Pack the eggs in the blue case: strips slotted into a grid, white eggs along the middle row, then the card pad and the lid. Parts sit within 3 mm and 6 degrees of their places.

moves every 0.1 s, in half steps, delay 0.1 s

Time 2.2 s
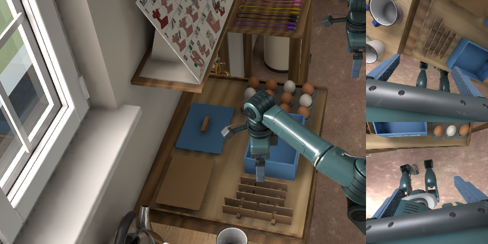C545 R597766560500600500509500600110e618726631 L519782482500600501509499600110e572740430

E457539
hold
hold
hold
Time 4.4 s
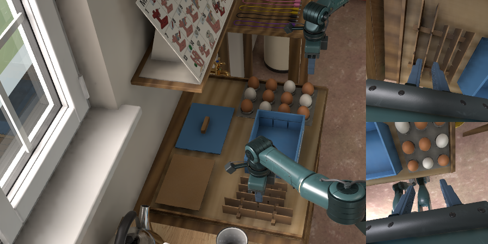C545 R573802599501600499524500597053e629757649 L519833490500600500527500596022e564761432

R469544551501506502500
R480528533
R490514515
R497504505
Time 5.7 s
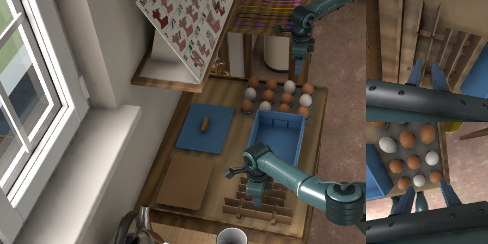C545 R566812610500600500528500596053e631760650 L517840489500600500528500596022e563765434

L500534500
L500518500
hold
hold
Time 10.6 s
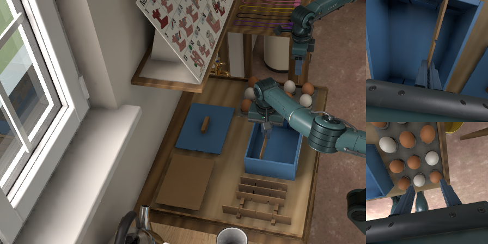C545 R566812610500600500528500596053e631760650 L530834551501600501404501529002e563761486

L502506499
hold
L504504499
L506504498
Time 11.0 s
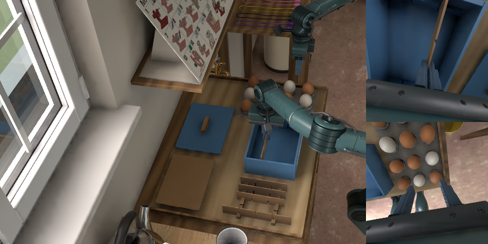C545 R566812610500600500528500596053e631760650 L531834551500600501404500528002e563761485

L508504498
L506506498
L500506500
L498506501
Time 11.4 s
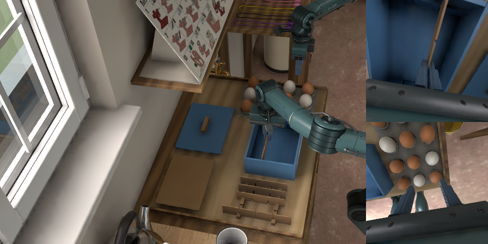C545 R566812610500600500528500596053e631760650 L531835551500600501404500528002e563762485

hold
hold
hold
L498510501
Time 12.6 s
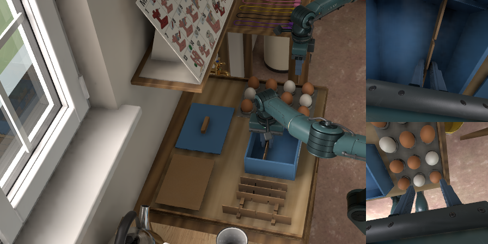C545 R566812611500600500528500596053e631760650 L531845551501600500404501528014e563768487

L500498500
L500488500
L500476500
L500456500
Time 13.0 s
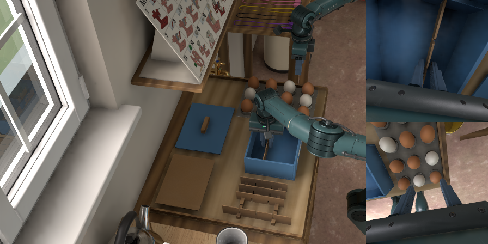C545 R566812611500600500528500596053e631760650 L531842551501600500404501528014e563766486

L501438496500502500508
L495424483500512500500
L492424465500522500500
L488450451500530500500
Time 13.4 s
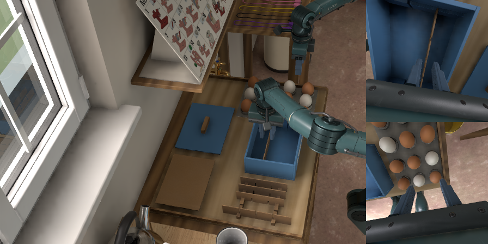C545 R566812611500600500528500596053e631760650 L530828547500600500407500536022e562758481

L488484445500536500500e493480448
L487500441500540500500
L485500442500538500500
L485500442500538500500
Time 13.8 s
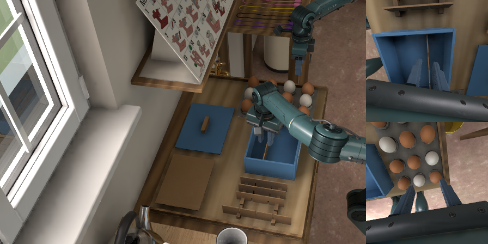C545 R566812610500600500528500596053e631761650 L527826535500600501420500560022e561755470

L487500441500538500500
L487500441500538500500
L487500439500538500500
L485500440500540500500
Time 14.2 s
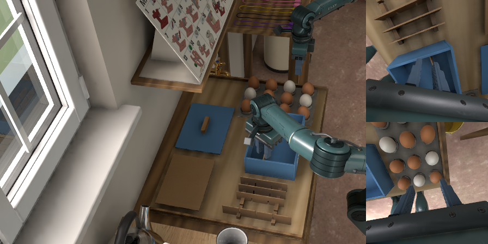C545 R566812611500600500528500596053e631761650 L525826523500600501440500580022e560755458

L485500442500540500500
L488500443498538501500
L487500441498538501500
L487500439499538498500
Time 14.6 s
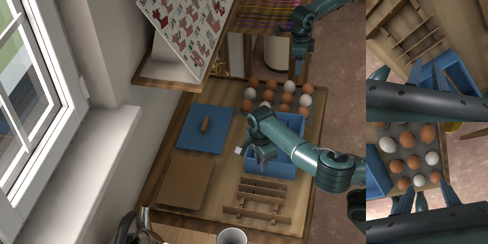C545 R566812611500600500528500596053e631761650 L522826510500600500465500594022e561756448

L487500441499538498500e509500458
L485502442500540500500e509500460
L485506442500540500500e511502459
L487514441500538500500
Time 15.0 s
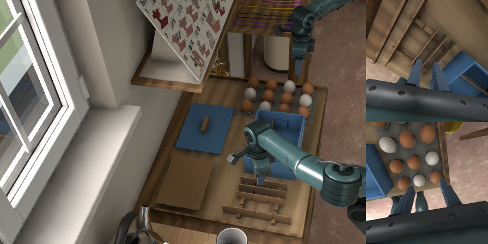C545 R566812611500600500528500596053e631760650 L519826498500600500493500600022e563756439

L487522441500538500500
L487528441500538500500
L486530446500536500500
L490524459498528501500
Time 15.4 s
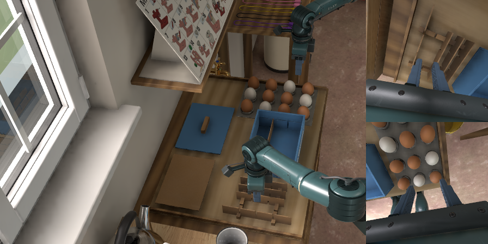C545 R566812610500600500528500596053e631761650 L516831485500600500520500598022e565760431

L495516474498518501500
L497508488500508500500
hold
hold
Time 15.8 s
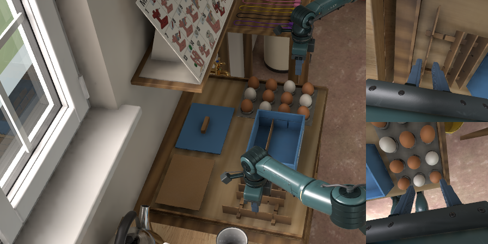C545 R566812610500600500528500596053e631761650 L515834482500600500528500596022e566762429

L500500500
hold
L500508500
L500518500
L500536500
L500546500
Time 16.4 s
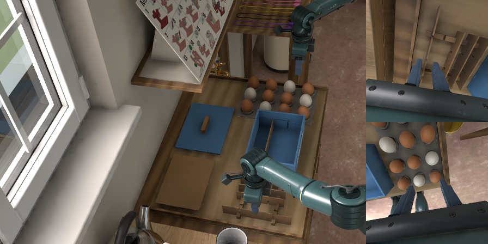C545 R566812610500600500528500596053e631761650 L515836482500600500528500596022e565763430

L500550500
L500542500
L500524500
hold
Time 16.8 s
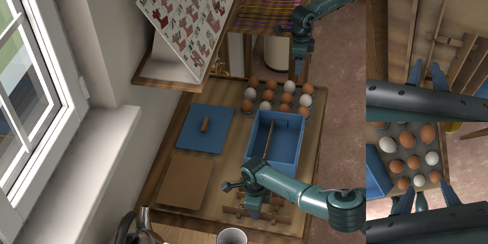C545 R566812610500600500528500596053e631761650 L515846482500600500528500596022e565768431

hold
L500500500501500502478
hold
L500500500500500500500
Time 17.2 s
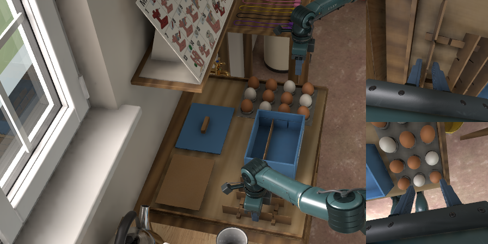C545 R566812610500600500528500596053e631761650 L515846482500600500528500596014e565768430

hold
L498498501
L500488500
L500472500
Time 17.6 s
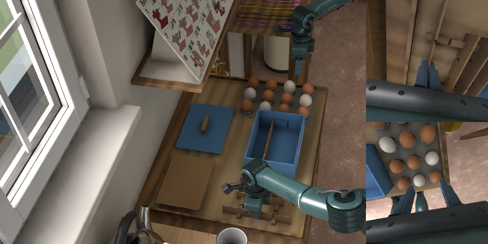C545 R566812610500600500528500596053e631761650 L515846482500600500528500596002e565767430

L500444500
L501426502e507458496
L505424511500496500500
L511434524500492500500
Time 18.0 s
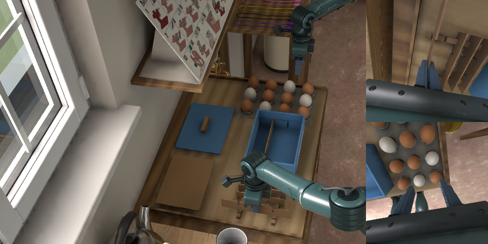C545 R566812610500600500528500596053e631761650 L515834482500600500528500596002e566760429

L513438530499490498500
L516444533499488498500
L519462544500478500500
L525488557500466500500
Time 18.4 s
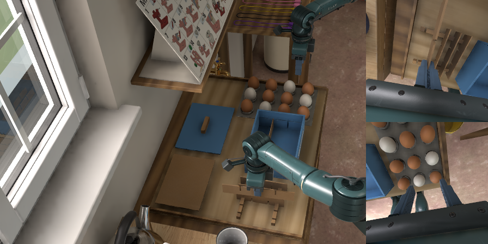C545 R566812610500600500528500596053e631761650 L518822488500600500521500598002e566756431

L527500563500462500500
L529502564500462500500
L528500563500462500500
L528502563500460500500e492486544
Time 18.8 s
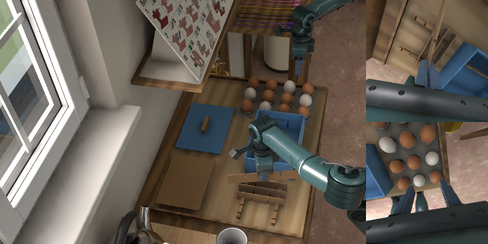C545 R566812610500600500528500596053e631761650 L524821502500600500492500600002e563753441

L527502563500460500500
L529500564500462500500
L529500564502462499500
L529500564502460499500
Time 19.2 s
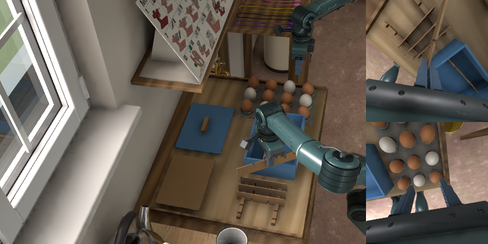C545 R566812611500600500528500596053e631761650 L530821516500600500464500593002e562751451

L527502563500460500500
L527500563500462500500
L528500563500462500500
L529500564500462500500
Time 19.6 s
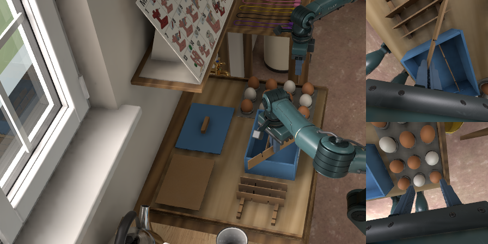C545 R566812611500600500528500596053e631761650 L536821529501600500439500579002e561750462

L527500563500462500500e506490557
L525500559500464500500
L519500544500472500500
L514502527502482499500
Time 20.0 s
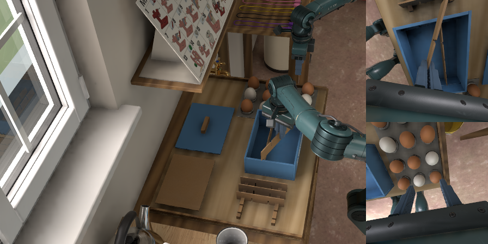C545 R566812611500600500528500596053e631760650 L541821542500600500420500561002e563749473

L506502513
L503500503500498500500
L500500500
hold
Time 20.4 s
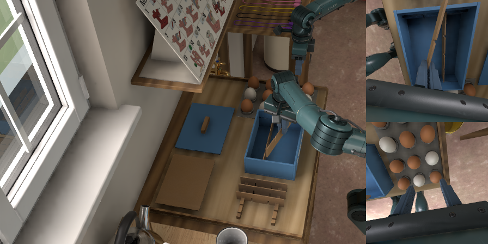C545 R566812610500600500528500596053e631760650 L543821545501600501417500556002e563749474

L501504502500498500500
L501518510500490500500
L503532518500482500500
L503536516500482500500
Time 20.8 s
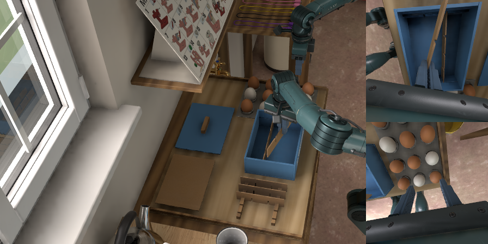C545 R566812610500600500528500596053e631760650 L543824546501600500414500552002e563751477

L500532506500484500500
L500530500500478500500
L500526500500472500500
L500522500500474500500
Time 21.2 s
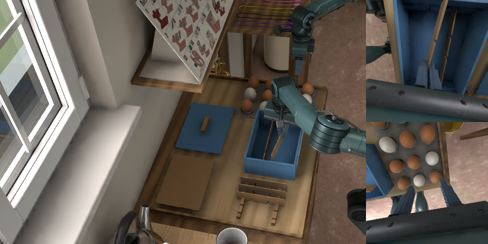C545 R566812610500600500528500596053e631760650 L543830547501600500407501538002e562754479

L500520500500484500500
L500516500500492500500
L500510500
L502504499
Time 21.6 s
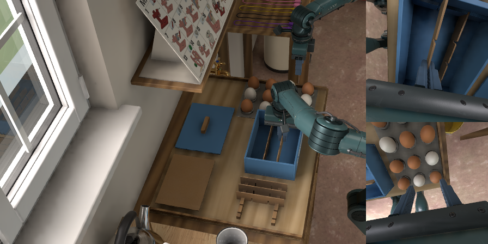C545 R566812610500600500528500596053e631760650 L543834547501600500404501528002e562755479

L504502499
L504502499
L504502499
L504502499
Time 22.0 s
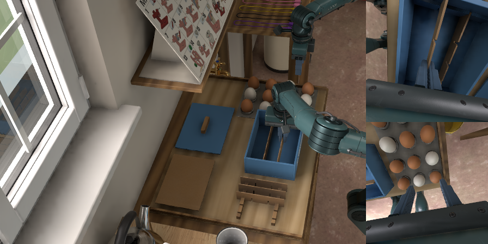C545 R566812611500600500528500596053e631760650 L543835547500600500404500528002e562755479

L504502499
L502502499
L498504501
hold
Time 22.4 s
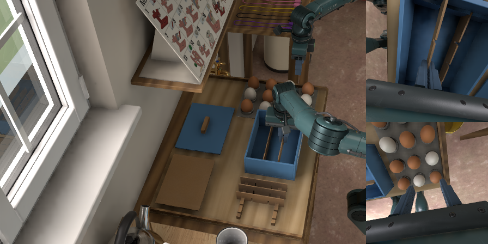C545 R566812610500600500528500596053e631760650 L544835547500600501404500528002e562755479

hold
hold
L500510500
L500524500
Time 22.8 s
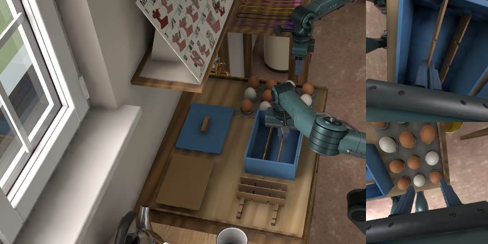C545 R566812610500600500528500596053e631760650 L543835547501600500404501528002e562756479

L500540500
L500544500
L500532500
L500516500500500500512
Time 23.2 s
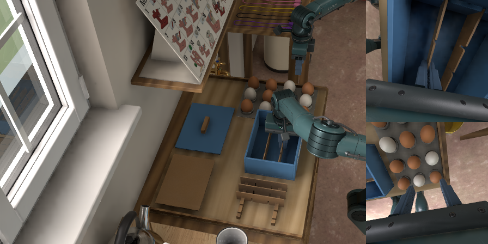C545 R566812610500600500528500596053e631760650 L543844547501600500404501528002e561760480

hold
hold
hold
L500498500
L500490500
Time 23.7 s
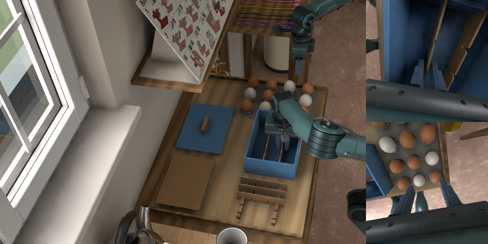C545 R566812610500600500528500596053e631760650 L543845547501600500404501528014e561761480

L500476500
L500454500
L499434498501502502508e507456494
L493424483500514500500
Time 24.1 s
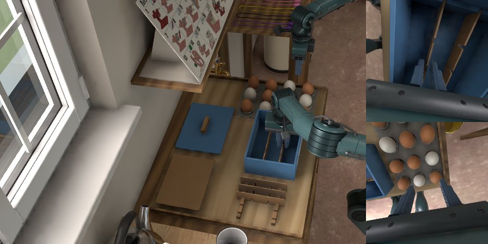C545 R566812610500600500528500596053e631760650 L543838547501600500404501528014e562755479

L487424468500528500500
L480452460500534500500
L481484457500536500500
L481500457500538500500
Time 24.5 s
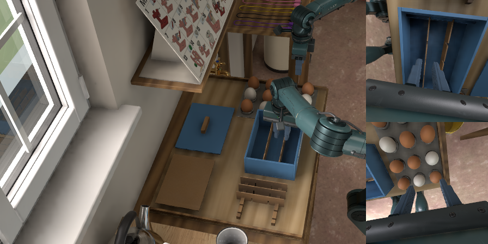C545 R566812610500600500528500596053e631761650 L541825541500600500411500546022e562750470

L481502457500538500500
L481500456500538500500
L481500456500538500500
L481500457500538500500
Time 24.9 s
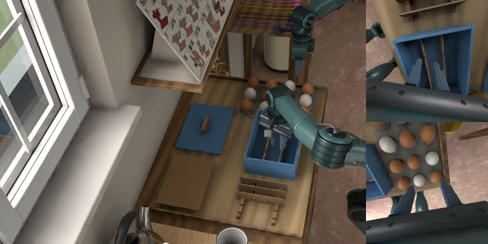C545 R566812610500600500528500596053e631761650 L537825531500600501428500569022e561751462

L481500457498538501500
L481500457498538501500
L481500457500538500500
L481500456500538500500
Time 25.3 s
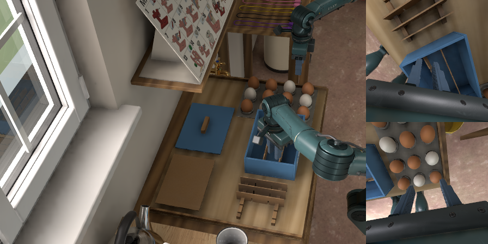C545 R566812611500600500528500596053e631761650 L533825522500600500450500587022e561753454

L481500457500538500500
L481500457500538500500e504500470
L481500457500538500500
L480502458500538500500
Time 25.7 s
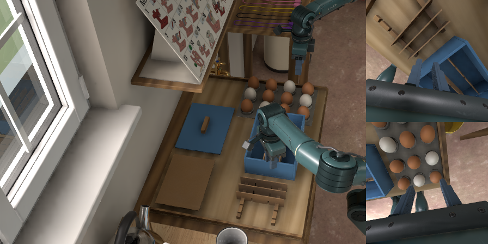C545 R566812610500600500528500596053e631760650 L529825514500600500473500596022e561753448

L481508457500538500500
L481516457500538500500
L481522456500538500500
L481528457500536500500
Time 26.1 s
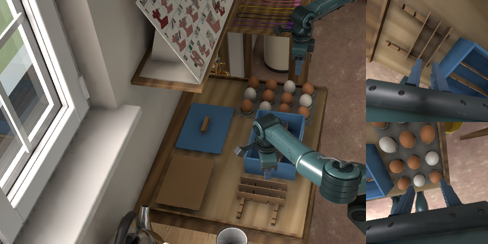C545 R566812610500600500528500596053e631760650 L525828504500600500504500600022e563757440

L483530461500534500500
L487524470498526501500
L490516480498518501500
L495508491
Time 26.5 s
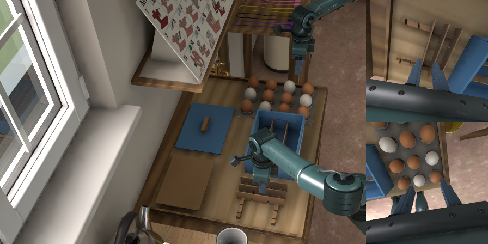C545 R566812610500600500528500596053e631760650 L522833496500600500526500597022e563760437

L499504496500502500500
hold
hold
hold
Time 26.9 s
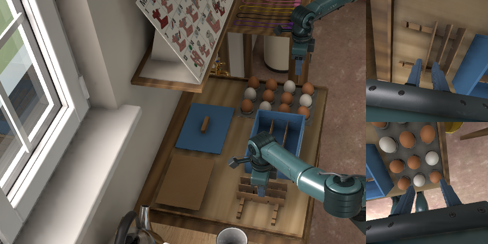C545 R566812611500600500528500596053e631760650 L521834495500600500528500596022e563760436

hold
L501508502
L501518502
L501536502
L501546502
L500550500
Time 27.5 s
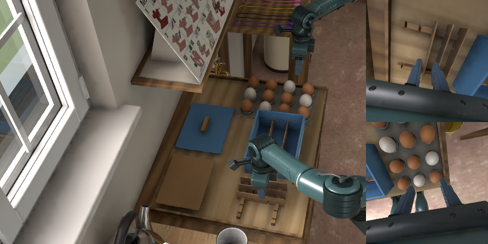C545 R566812610500600500528500596053e631760650 L522839496500600500528500596022e562764437

L500542500
L500524500
L500508500
hold
